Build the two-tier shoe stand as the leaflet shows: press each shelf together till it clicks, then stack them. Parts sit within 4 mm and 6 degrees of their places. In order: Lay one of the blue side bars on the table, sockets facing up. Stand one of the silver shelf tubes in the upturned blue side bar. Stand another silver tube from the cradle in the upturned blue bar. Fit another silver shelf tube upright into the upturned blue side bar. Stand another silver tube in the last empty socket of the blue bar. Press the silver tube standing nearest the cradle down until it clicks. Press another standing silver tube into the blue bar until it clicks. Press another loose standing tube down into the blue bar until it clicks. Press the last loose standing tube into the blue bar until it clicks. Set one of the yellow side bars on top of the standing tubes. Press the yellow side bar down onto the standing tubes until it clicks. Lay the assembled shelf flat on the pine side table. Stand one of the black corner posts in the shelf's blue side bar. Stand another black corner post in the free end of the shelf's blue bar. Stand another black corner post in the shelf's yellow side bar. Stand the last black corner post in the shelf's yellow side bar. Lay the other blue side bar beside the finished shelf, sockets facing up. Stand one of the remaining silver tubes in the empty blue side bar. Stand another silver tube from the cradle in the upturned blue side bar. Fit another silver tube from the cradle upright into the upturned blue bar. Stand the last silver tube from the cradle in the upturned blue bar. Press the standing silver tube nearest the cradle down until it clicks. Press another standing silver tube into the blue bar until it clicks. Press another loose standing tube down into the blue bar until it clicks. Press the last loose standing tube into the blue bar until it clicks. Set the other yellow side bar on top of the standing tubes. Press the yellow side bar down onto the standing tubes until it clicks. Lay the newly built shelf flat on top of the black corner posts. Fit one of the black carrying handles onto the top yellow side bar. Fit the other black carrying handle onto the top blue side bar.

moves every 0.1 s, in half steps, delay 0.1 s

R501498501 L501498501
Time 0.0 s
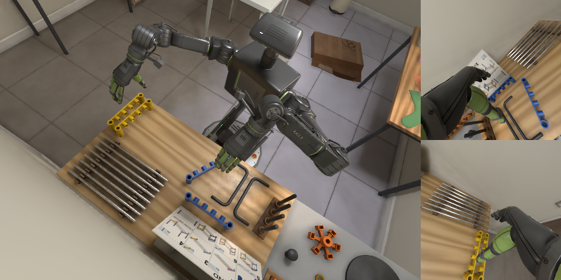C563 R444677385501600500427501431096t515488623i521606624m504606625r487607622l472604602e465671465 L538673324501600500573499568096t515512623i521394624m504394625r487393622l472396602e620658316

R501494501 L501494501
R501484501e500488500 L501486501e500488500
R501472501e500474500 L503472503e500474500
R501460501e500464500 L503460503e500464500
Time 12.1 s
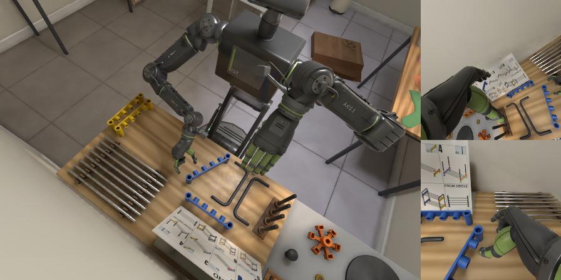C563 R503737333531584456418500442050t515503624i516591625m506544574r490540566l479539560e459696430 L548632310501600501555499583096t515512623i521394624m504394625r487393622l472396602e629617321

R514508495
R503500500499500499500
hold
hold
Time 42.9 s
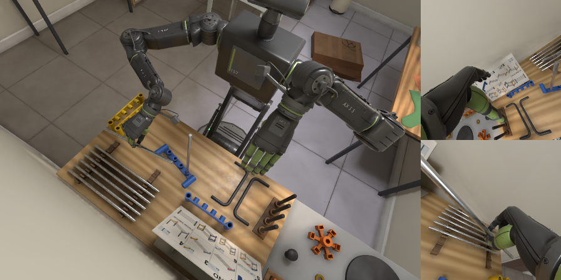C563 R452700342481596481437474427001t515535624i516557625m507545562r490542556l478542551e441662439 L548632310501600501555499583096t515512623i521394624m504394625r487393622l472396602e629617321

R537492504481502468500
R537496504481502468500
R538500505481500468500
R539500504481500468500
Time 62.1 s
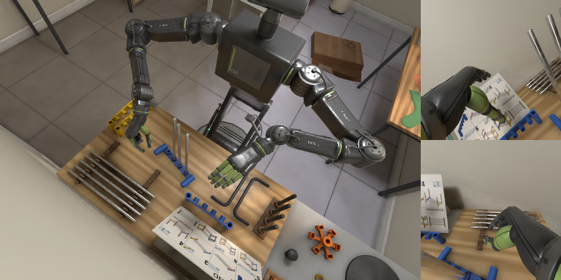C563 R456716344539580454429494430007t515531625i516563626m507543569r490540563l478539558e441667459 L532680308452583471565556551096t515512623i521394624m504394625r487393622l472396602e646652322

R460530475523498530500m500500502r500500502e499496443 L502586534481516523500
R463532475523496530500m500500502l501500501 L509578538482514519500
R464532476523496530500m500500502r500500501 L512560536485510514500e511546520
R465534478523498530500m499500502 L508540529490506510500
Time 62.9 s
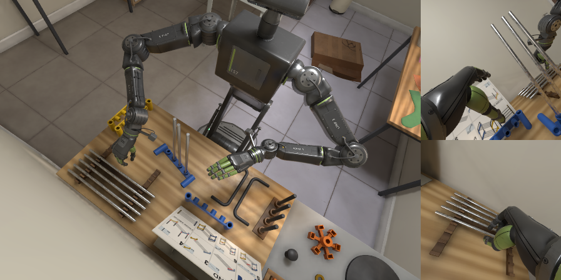C563 R437732335499599487437490423007t515531625i516563626m506543574r490540566l479539560e443667434 L532703318432565466558576529096t515512623i521394624m504394625r487393622l472396602e652672329

R475538479522498529500
R478540480522498529500e530510433
R488542481522496529500
R498538486520496528500
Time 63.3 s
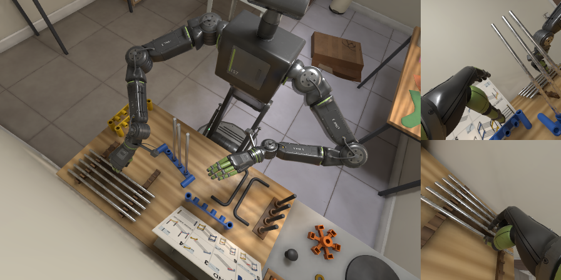C563 R431741330477597504442489420008t515531625i516563626m507544574r490540566l479539560e448669421 L532703318432565466558576529096t515512623i521394624m504394625r487393622l472396602e651672329

R505534490516498523500
R504522493511500517500
R501508499505500509500
hold
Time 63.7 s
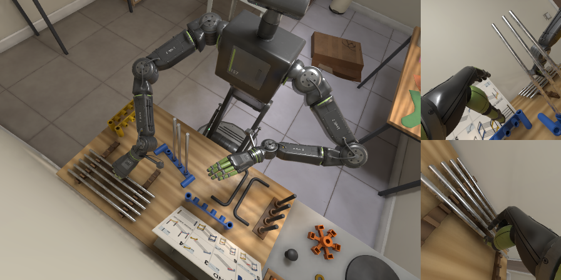C563 R430748327461591515445490417008t515531625i516563626m507544574r490540566l479539560e455673411 L532703318432565466558576529096t515512623i521394624m504394625r487393622l472396602e651672329

R500498503
hold
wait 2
L500496503
hold
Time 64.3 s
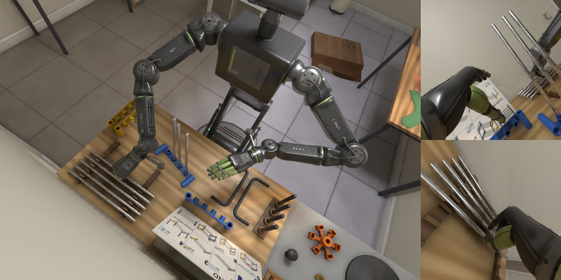C563 R430748327460590516445490417008t515531625i516563626m507544574r490540566l479539560e456673410 L532703318432565466558576529096t515512623i521394624m504394625r487393622l472396602e652672329

hold
hold
R494512505
R487524509
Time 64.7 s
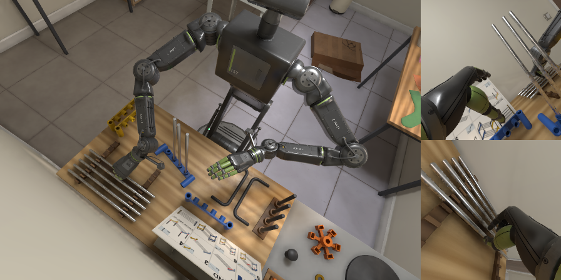C563 R430749327460590516445490417008t515531625i516563626m507544574r490540566l479539560e456673410 L532703318432565466558576529096t515512623i521394624m504394625r487393622l472396602e651672329

R487528509
R488524508
R494514505
hold
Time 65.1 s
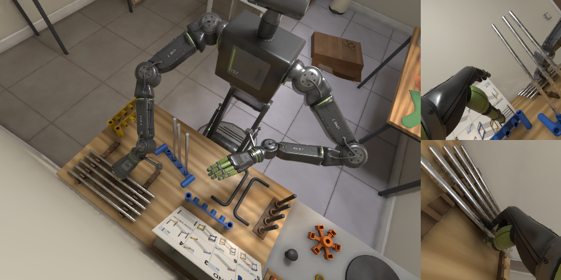C563 R427755329460590516445490417008t515531625i516563626m507544574r490540566l479539560e457677410 L532703318432565466558576529096t515512623i521394624m504394625r487393622l472396602e651672329

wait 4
R497496503
hold
hold
hold
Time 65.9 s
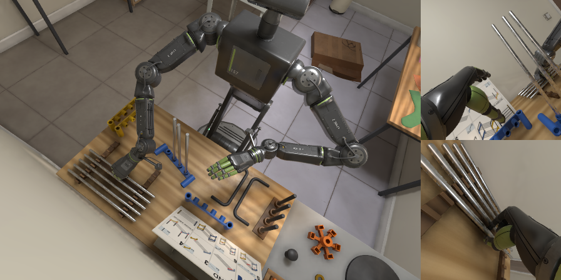C563 R427755329460590516445490417008t515531625i516563626m507544574r490540566l479539560e457677410 L532703318432565466558576529096t515512623i521394624m504394625r487393622l472396602e651672329

Rt499506500i500494500
hold
Rt500505500i501494500
Rt501503499i501496499
Rt501508497i501491497m500500498r500500499l500500499
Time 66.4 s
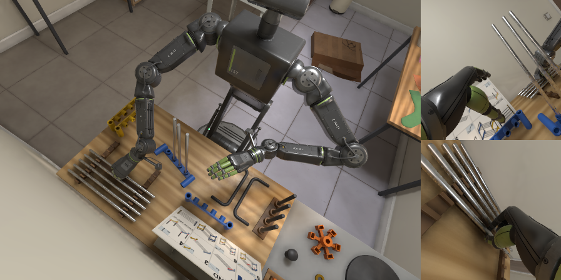C563 R427755329460590516445490417002t515535625i516559626m507544574r490540566l479539560e457677410 L532703318432565466558576529096t515512623i521394624m504394625r487393622l472396602e651672329

Rt501513495i502486494m500500497r500500497l500500497
Rt501515494i502485494m500500497
R501498501t501515495i502486495m500500497r500500497l501500497
Rm500500497r500500497
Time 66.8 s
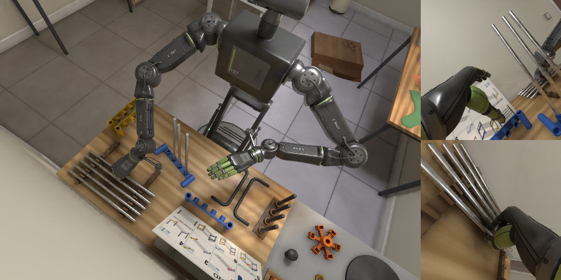C563 R427755329460590516445490417000t515535624i516557625m507544571r490540563l479539557e457677410 L532703318432565466558576529096t515512623i521394624m504394625r487393622l472396602e651672329

Rm500500497r500500497l501501498
Rm500500497r500500497l500500498
R500492503
R500484503m500500497r500501497l500500498
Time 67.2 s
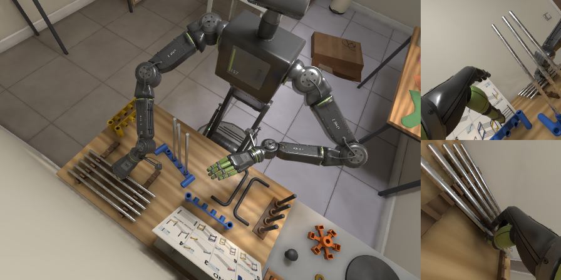C563 R427755329460590516445490417000t515535624i516557626m507544568r491540560l479540554e457677410 L532703318432565466558576529096t515512623i521394624m504394625r487393622l472396602e651672329

R500468500500500497500
R501450499500500494500m500500497l500501498
R502426496498500489500e477456511
R502404493495500480500m500501498r499501499l500501499e471442513
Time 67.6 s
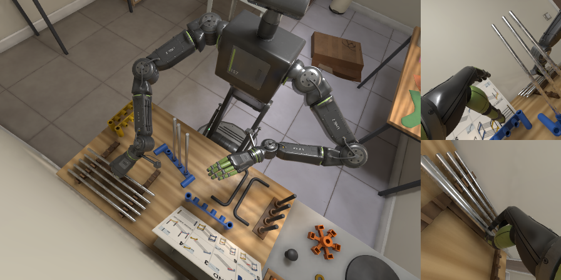C563 R427747328463591516445492417000t515535624i516557626m507544564r491541557l479540552e455674412 L532703318432565466558576529096t515512623i521394624m504394625r487393622l472396602e651672329

R502392490495502474500
R503390489495502472500
R502388487495502472500r500502499l500501499
R502390487497500473500
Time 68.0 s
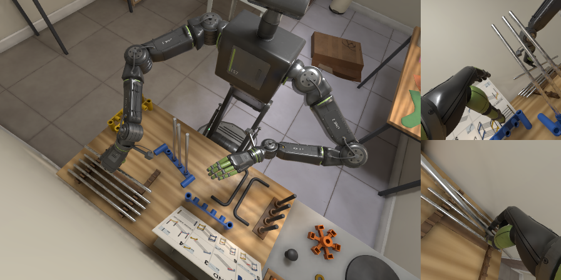C563 R428724325481597512443499418001t515535624i516557626m507545563r490542556l478541551e449662415 L532703318432565466558576529096t515512623i521394624m504394625r487393622l472396602e651672329

R503392489495500472500e496456498
R506396492492502469500e497458500
R510414499491504467500e496468504
R515444508490504466500
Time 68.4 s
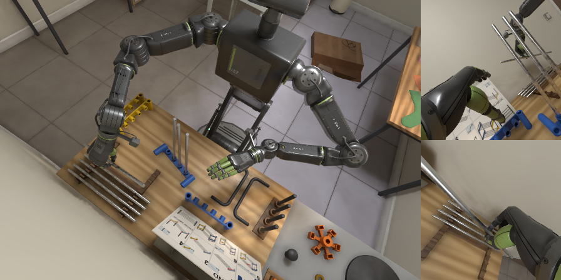C563 R430702323503600508443508418001t515536624i516557626m507545563r490543556l478542550e448652416 L532702318432565466558576529096t515512623i521394624m504394625r487393622l472396602e651671329

R518472516488504464500
R521486519486504464500
R523498522486504464500
R525502523483504464500
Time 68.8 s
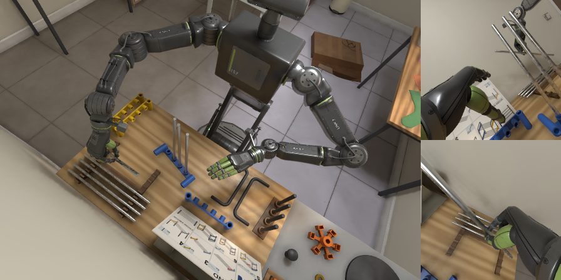C563 R435696325529596498444516419001t515536624i516557626m507545563r490543556l478542550e445652421 L532702318432565466558576529096t515512623i521394624m504394625r487393622l472396602e652672329

R528502524481504465500
R529500525480506467500t503514496
R532500525478506468500
R533502527477506470500
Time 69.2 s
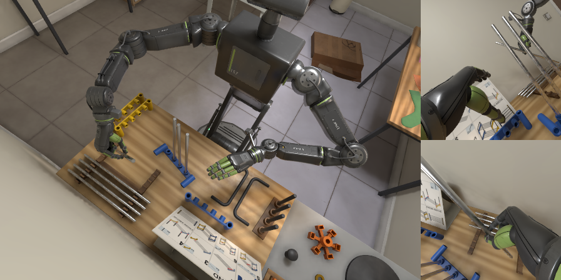C563 R442697329552584483445518419001t515535624i516557626m507545563r490543556l478542550e442658432 L532703318432565466558576529096t515512623i521394624m504394625r487393622l472396602e652672329

R534502528475506471500
R536502529474506472500e497522561
R544502535473502474500e501524565
R557502546472496476500
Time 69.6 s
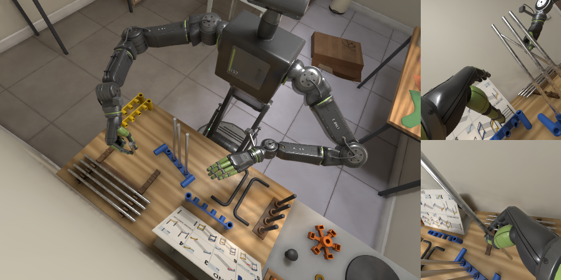C563 R450697335567566467445514418001t516535624i516557626m507545563r490543556l478542550e441665446 L532702318432565466558576529096t515512623i521394624m504394625r487393622l472396602e652672329

R566504559475488479500
R571500570479480484500
R573500574482476487500
R573500574483474488500
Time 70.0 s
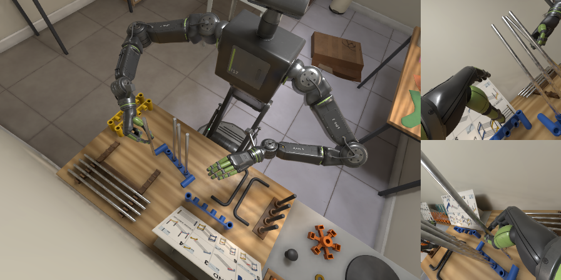C563 R465697348579550464455507411001t516535624i516557626m507545563r490543556l478542550e442670461 L532703318432565466558576529096t515512623i521394624m504394625r487393622l472396602e651672329

R560508558486478491500
R538518538492486494500 L501498501
R519518518496492496500
R508508506499496499500
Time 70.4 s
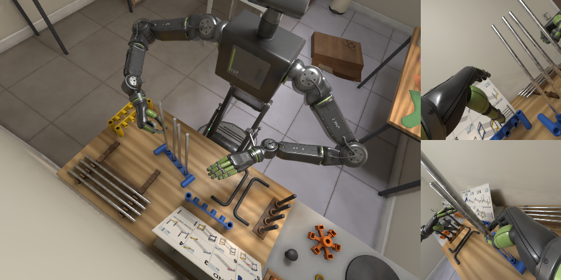C563 R476699359586542470467501406001t516535624i516557626m507545563r490543556l478542550e445673471 L532702318432565466558576529096t515512623i521394624m504394625r487393622l472396602e651672329

hold
hold
hold
hold
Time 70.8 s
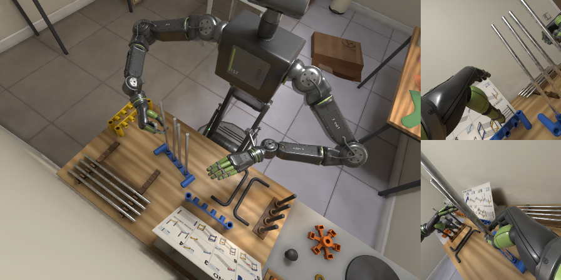C563 R476700359586542471468501405001t516535624i516557626m507545563r490543556l478542550e446674472 L532703318432565466558576529096t515512623i521394624m504394625r487393622l472396602e651672329

hold
R501500501
hold
hold
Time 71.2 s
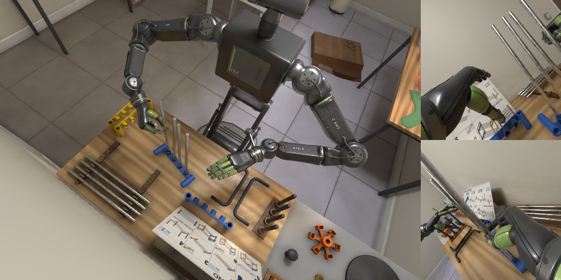C563 R476700359586542471468501405001t516535624i516557626m507545563r490543556l478542550e446674472 L532703318432565466558576529096t515512623i521394624m504394625r487393622l472396602e651672329

hold
Rt501514495l501499502
hold
hold
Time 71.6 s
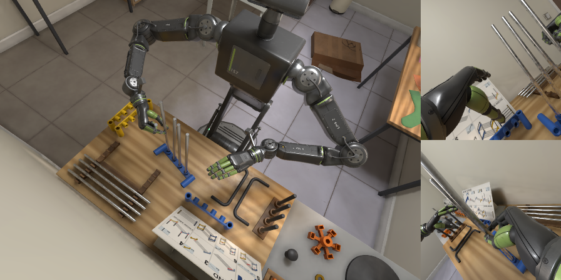C563 R476700359586542471468501405001t515536624i516557626m507545563r490543556l478541551e446674472 L532703318432565466558576529096t515512623i521394624m504394625r487393622l472396602e651672329

Rl501499501
hold
Rl501499501
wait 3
R504500502
R504504502
R504512502
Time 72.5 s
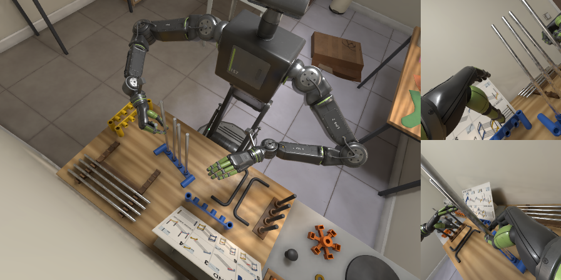C563 R476700359586542471468501405001t515536624i516557626m507545563r490543556l479540553e446675472 L532703318432565466558576529096t515512623i521394624m504394625r487393622l472396602e651672329

R501516501
R501518501
R501516501
R499512501499500499500
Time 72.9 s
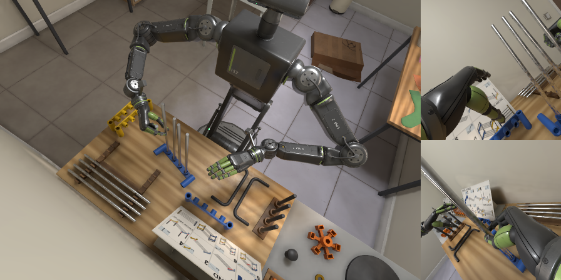C563 R476704359586542471468501405001t515536624i516557626m507545563r490543556l479540553e446676471 L532703318432565466558576529096t515512623i521394624m504394625r487393622l472396602e651672329

R497506503e499498499
R501502504e499496501
R506500503
R508500500501500501500
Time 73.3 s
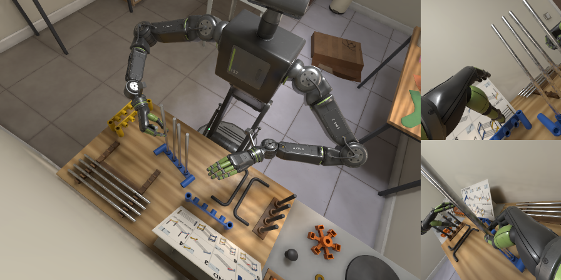C563 R476706359586541471468501405001t515536624i516557626m507545563r490543556l479540553e447677471 L532703318432565466558576529096t515512623i521394624m504394625r487393622l472396602e651672329

R506500497
R500498497
R496500498501500499500
R497500503500500497500
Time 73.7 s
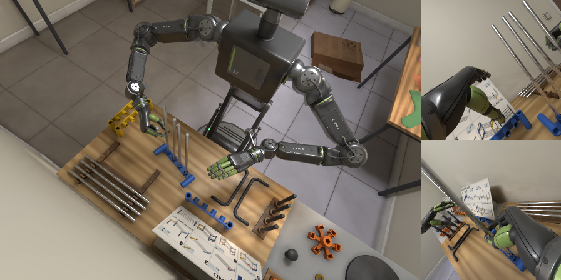C563 R477706359586542471468501405001t515536624i516557626m507545563r490543556l479540553e447677471 L532703318432565466558576529096t515512623i521394624m504394625r487393622l472396602e651672329

R500500506499500499500
R503498506499500501500
R504498502
hold
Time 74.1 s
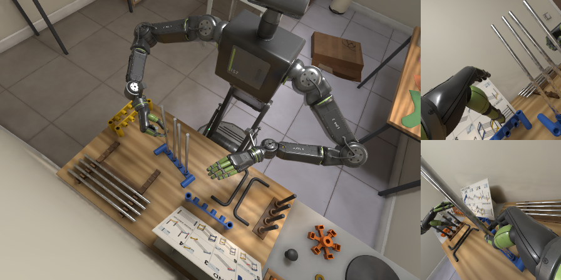C563 R476707359587541471468501405001t515536624i516557626m507545563r490543556l479540553e447677471 L532703318432565466558576529096t515512623i521394624m504394625r487393622l472396602e651672329

hold
hold
hold
hold
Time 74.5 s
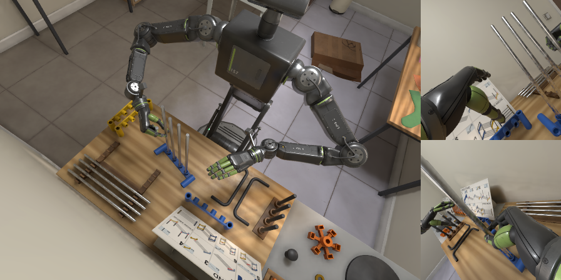C563 R476707359586541471468501405001t515536624i516557626m507545563r490543556l479540553e447677471 L532703318432565466558576529096t515512623i521394624m504394625r487393622l472396602e651672329

hold
hold
hold
hold
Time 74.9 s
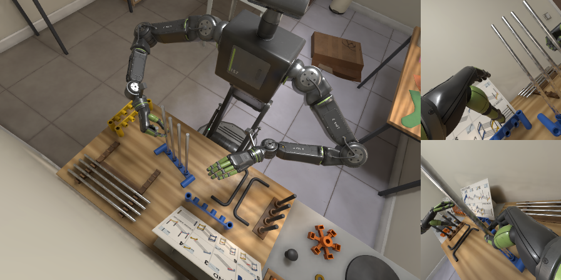C563 R476707359586541471468501405001t515536624i516557626m507545563r490543556l479540553e447677471 L532703318432565466558576529096t515512623i521394624m504394625r487393622l472396602e651672329

hold
Rt501511497i502489497l500499501
Rt500504499i500496499
Rt500499500i500501500l500501500
Rt500497500i499503500l500501499
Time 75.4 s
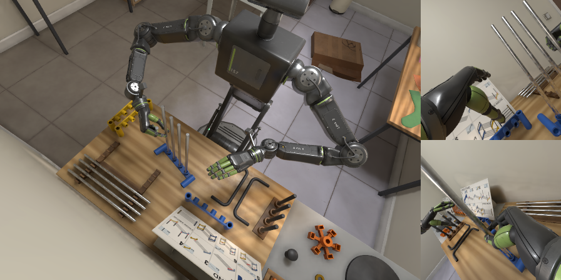C563 R476707359587541471468501405002t515535625i516558626m507545563r490543556l479539553e447677471 L532703318432565466558576529096t515512623i521394624m504394625r487393622l472396602e651672329

Rt500496500i499504500
Rl501500500
Rm500499503r500498502l501500502
Rr500499504l501499504
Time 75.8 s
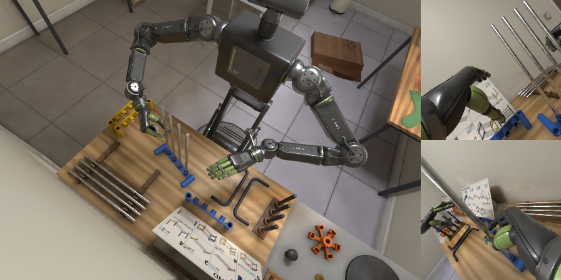C563 R476707359587541471468501405008t515531625i515562626m507545563r490543556l478540553e447677471 L532703318432565466558576529096t515512623i521394624m504394625r487393622l472396602e651672329

Ri500500499m500499507r500497504l500499503
Ri500500499m499500505r500499505
R499498501r500500504l500500502
R487490507m500500502r500500504
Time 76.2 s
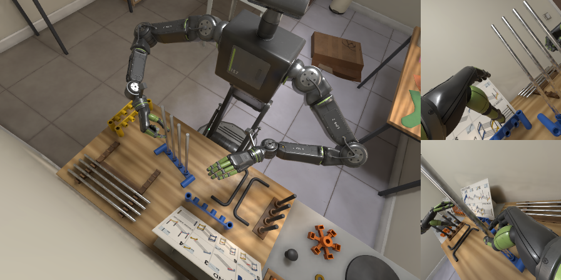C563 R476707359587541471468501405008t515531625i515562625m507544569r490540561l478539556e447677471 L532703318432565466558576529096t515512623i521394624m504394625r487393622l472396602e651672329

R473480515m500500502r500499503
R469464529500498500500m500500502r500500502l500500502
R475448540500494500500m500500502r500500502
R483426543499492499500m500500502
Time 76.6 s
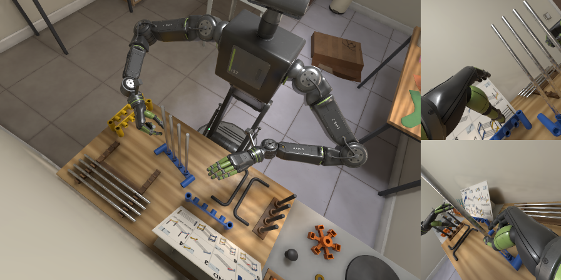C563 R471703362587541472468501405008t515531625i515563625m506544572r490540565l478539558e446675474 L532703318432565466558576529096t515512623i521394624m504394625r487393622l472396602e651672329

R492408541499488499500
R496398531500486497500m500500501
R498394518500486497500e492466500
R501394507500486497500
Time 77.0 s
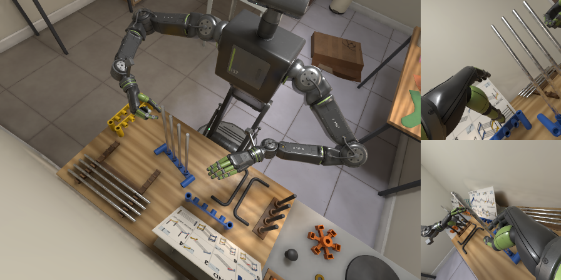C563 R469685371589540478476501403008t515531625i515563625m506544574r490540566l478539559e445666479 L532702319432565466558576529096t515512623i521394624m504394625r487393622l472396602e651672329

R503394500500486497500
R506394489497484497500
R509398478497484497500
R518420461500488497500
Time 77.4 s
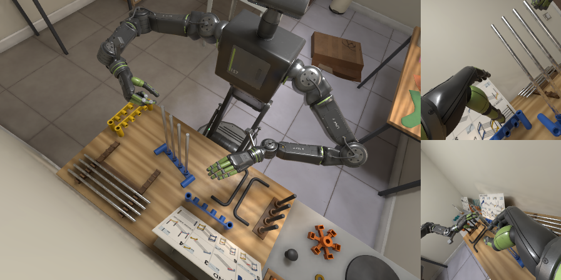C563 R469662371592538488487501401008t515531625i515563625m506544574r490540566l478539559e443663473 L532703318432565466558576529096t515512623i521394624m504394625r487393622l472396602e651672329

R527450453500492497500
R534484469
R534506490
R524510502499500501500e500498506
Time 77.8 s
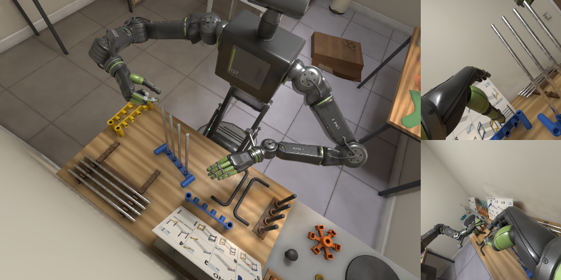C563 R474650363593537494494501400008t515531625i515563625m506544574r490540566l478539559e441664459 L532703318432565466558576529096t515512623i521394624m504394625r487393622l472396602e651672329

hold
hold
hold
hold
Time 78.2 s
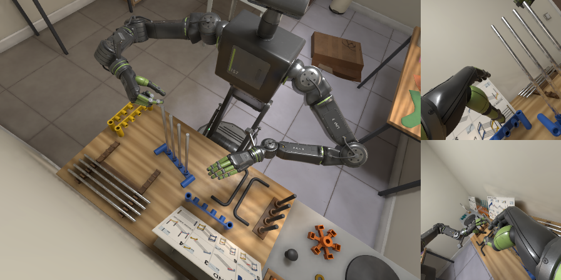C563 R476652363593537494494500400008t515531625i515563625m506544574r490540566l478539559e441663460 L532702319432565466558576529096t515512623i521394624m504394625r487393622l472396602e651672329

hold
R503506503
R501514501
R501518501
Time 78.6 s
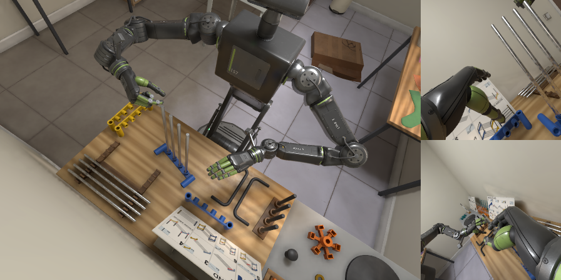C563 R476652363593537494494500400008t515531625i515563625m506544574r490540566l478539559e441664460 L532702318432565466558576529096t515512623i521394624m504394625r487393622l472396602e651672329

R503516500
R501514501
R503512503
R503512503
